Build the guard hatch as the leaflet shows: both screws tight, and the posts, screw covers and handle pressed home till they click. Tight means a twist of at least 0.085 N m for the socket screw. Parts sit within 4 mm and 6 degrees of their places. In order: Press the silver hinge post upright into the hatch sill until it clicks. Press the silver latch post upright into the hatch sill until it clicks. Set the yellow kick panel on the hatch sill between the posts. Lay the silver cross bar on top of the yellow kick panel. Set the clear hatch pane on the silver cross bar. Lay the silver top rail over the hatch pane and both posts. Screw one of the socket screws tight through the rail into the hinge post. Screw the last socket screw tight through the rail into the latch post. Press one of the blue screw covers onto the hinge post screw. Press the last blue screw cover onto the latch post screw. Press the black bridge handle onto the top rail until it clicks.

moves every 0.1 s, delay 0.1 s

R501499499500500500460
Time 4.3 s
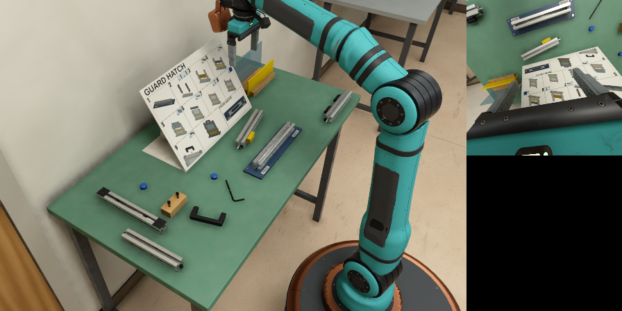C542 R514664545500600500442500419110

R506503501500498501460
R516509505501494502460
R530518511502488503474
R545527517503482505500
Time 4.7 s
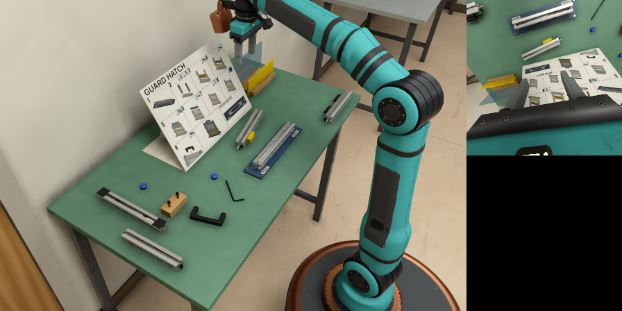C542 R518666547499600500446500416056

R557535521504476507500
R564540524504471509500
R567543525504467511500
R568544526503464512500
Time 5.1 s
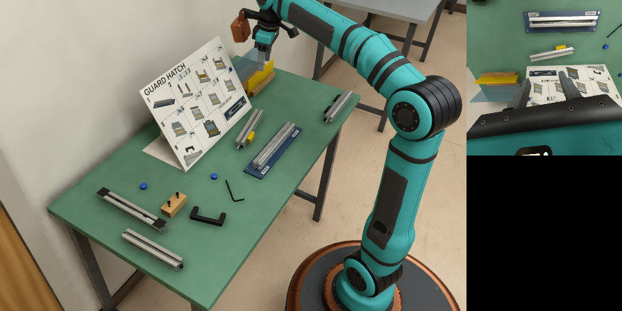C542 R536678554489599502472499404056

R568544525502463512500
R568543524501462512500
R568542523500462512500
R568542522499462512500
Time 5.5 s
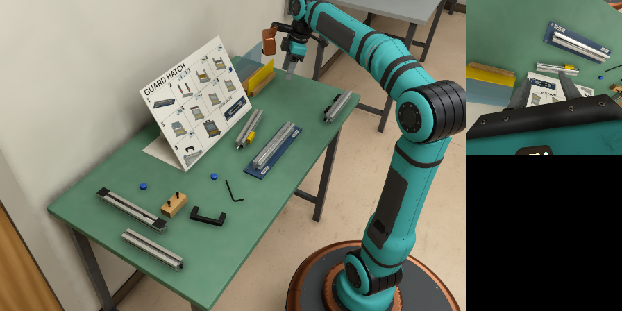C542 R556691561476597496511499401056

R569543522497461512500
R570544522496461512500
R571544522495462511500
R572544521494464510500
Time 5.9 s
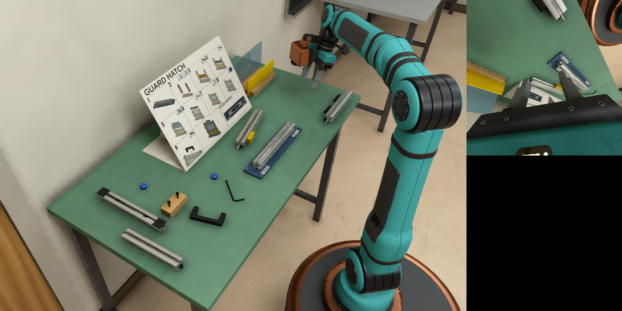C542 R578705568468593482550500413056

R570543520493466508500
R568541520493469507500
R559535518493474505500
R548528514495480503500
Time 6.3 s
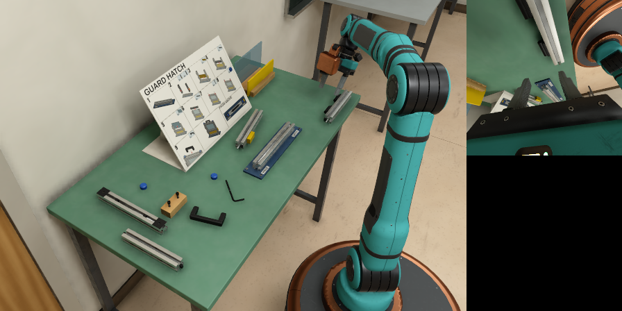C542 R599718574468588465576501435056

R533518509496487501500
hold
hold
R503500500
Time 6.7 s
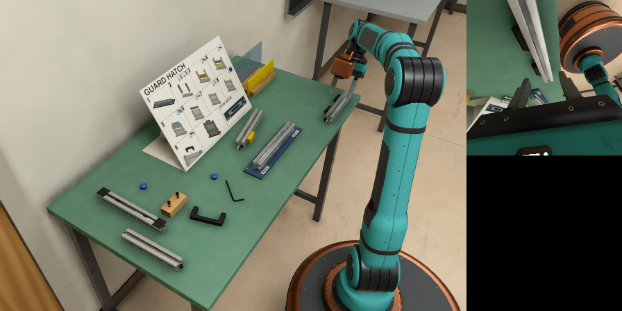C542 R607723577471586459582500443056

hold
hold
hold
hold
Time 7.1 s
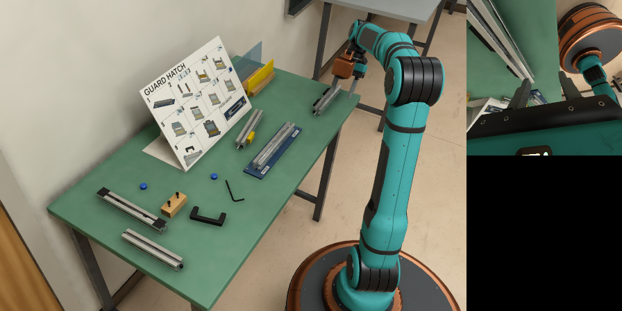C542 R607723577472587459583500444056

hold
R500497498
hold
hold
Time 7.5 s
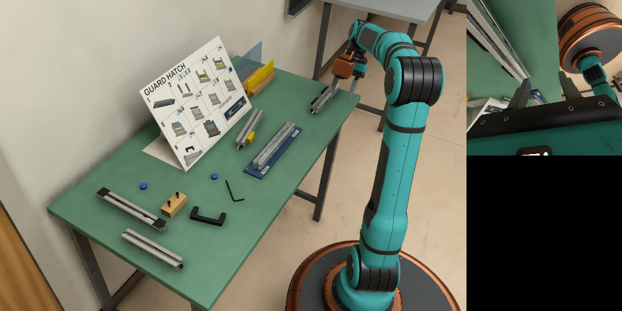C542 R607723577472587459583500444056

R500498498
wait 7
R495499507
R489499515
R480499526
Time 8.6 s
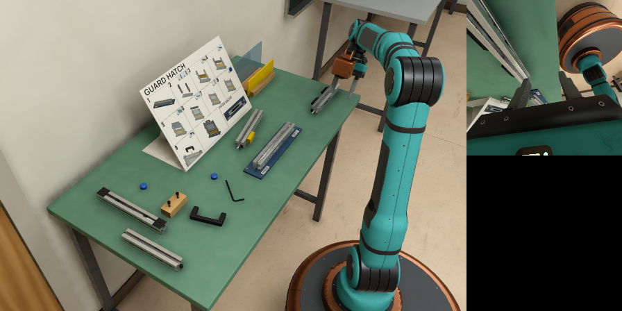C542 R606723577472587459583500444056

R475500533500501500500
R476499532
R480499527
R487499517
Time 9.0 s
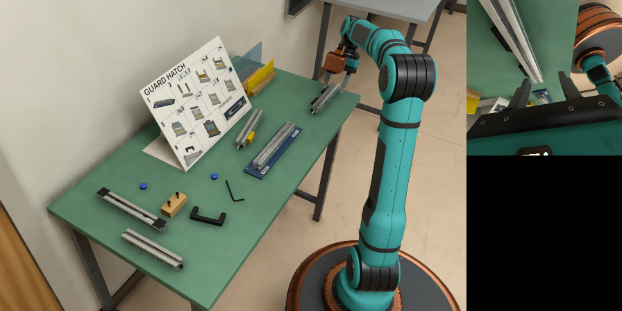C542 R600723587472587458582499443056

hold
R497499503
hold
hold
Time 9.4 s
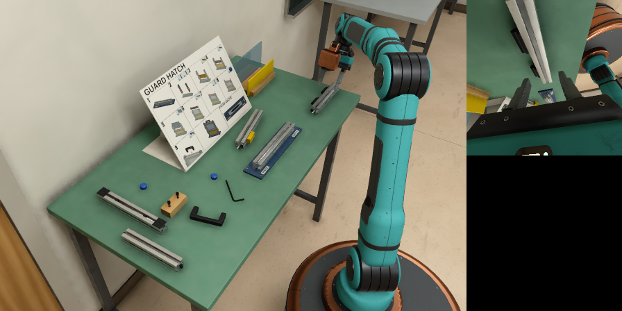C542 R597723591472587459582500443056

hold
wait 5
R501509499
R501520499
R501531499
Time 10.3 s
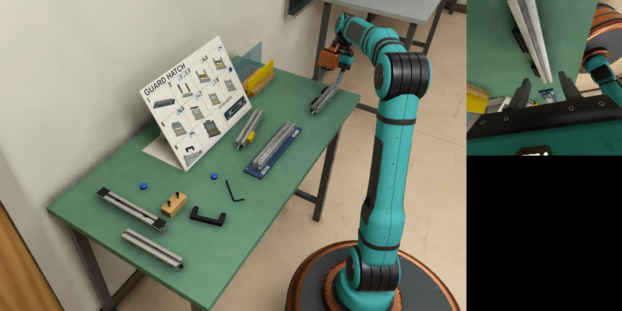C542 R597724591472587459582500443056

R500535499
R500532499
R500526499
R500516499
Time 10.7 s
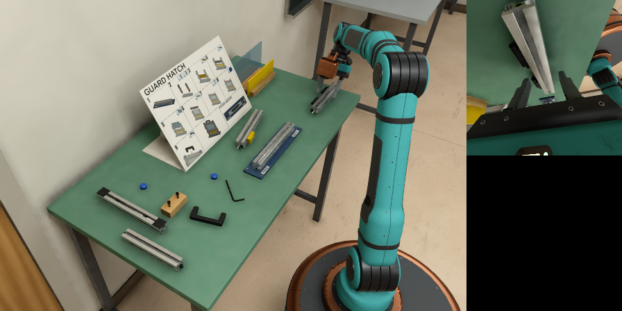C542 R597734591472587459582500443056

hold
hold
R500500498501500500460
R500499498501500500460
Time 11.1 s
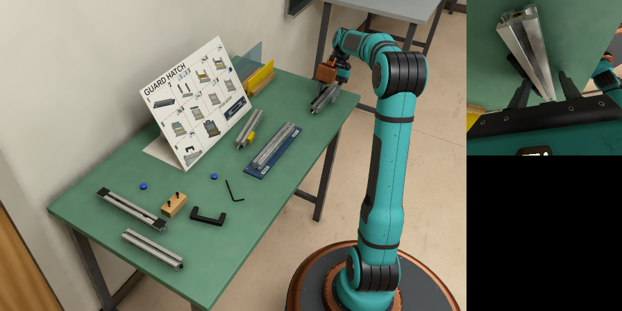C542 R597738591472587459582500443056

R501499498500500500460
R501498499500500500470
hold
hold
R500498499
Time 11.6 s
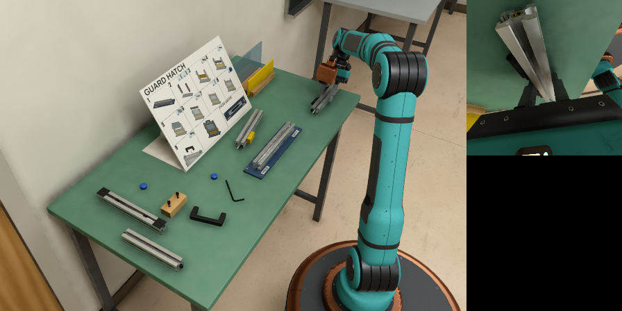C542 R597738591472587459582500443030

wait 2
R500485498
R499472497501502500500
R495459492503512498500
R491454487506525495500
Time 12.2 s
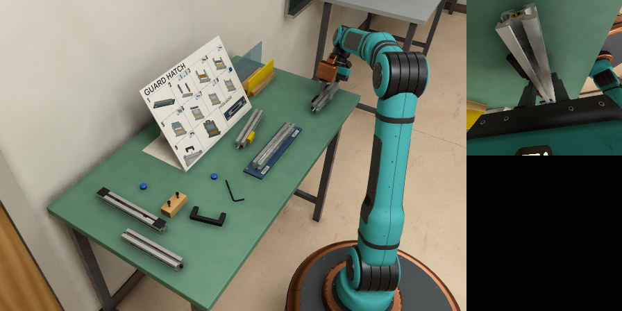C542 R597732590471587461580500441030

R487456480508535492500
R484460474510542490500
R480464465509545488500
R477466458508547487500
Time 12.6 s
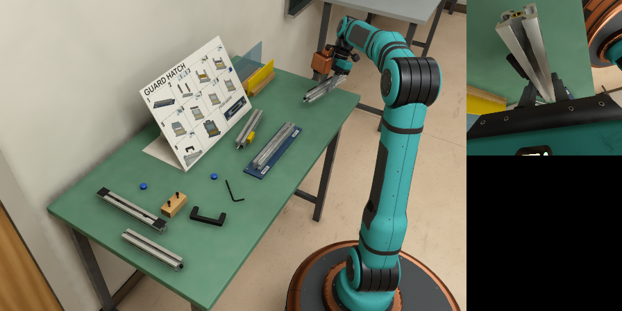C542 R592720584469593480551499414030

R478471458506547486500
R481477462504548485500
R486484470502548484500
R490488475500548484500
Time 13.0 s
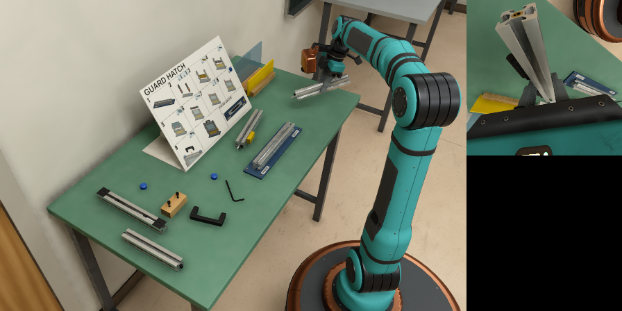C542 R586713572479598499502499400030

R490490474498548484500
R489490471496548485500
R487490466494548486500
R485490463492548486500
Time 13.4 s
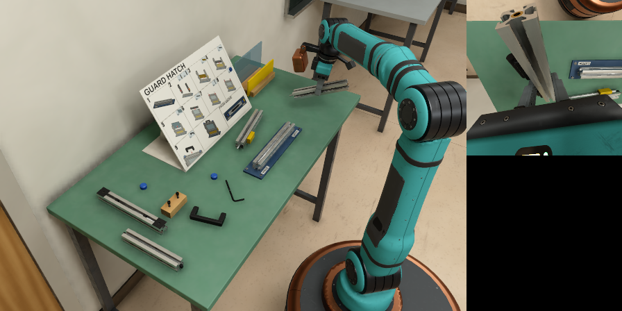C542 R582710564496600501453499412030

R485489463490548487500
R485489463488548488500
R485490465487548490500
R484491466486548492500
